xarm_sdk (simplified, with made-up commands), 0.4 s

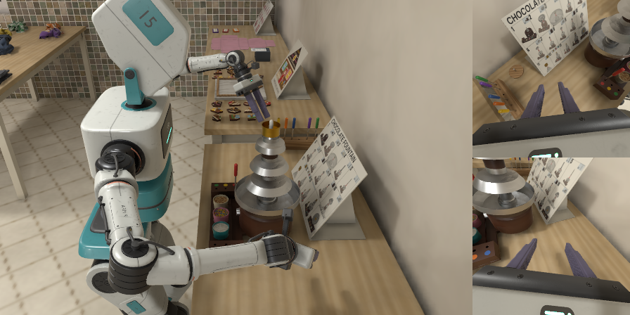R 529 -265 136, 39 66 -64, 87 -50 0, 74. L 471 380 242, 44 -35 -83, -60 -80 2, 37. Base. Camera 336 -1056 910, 1 86 -51, 100 -2 0
right.set_servo_cartesian([529.4, -264.9, 136.0, 179.8, -50.0, 60.0])
right.set_gripper_position(493)
left.set_servo_cartesian([470.8, 379.7, 241.7, 178.9, -34.0, -36.5])
left.set_gripper_position(246)
base.move(0.0, 0.0, 0.0)

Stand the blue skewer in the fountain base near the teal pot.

right.set_servo_cartesian([529.6, -265.0, 135.8, 179.9, -50.0, 60.1])
left.set_servo_cartesian([528.6, 465.7, 238.6, 179.9, -31.9, -19.7])
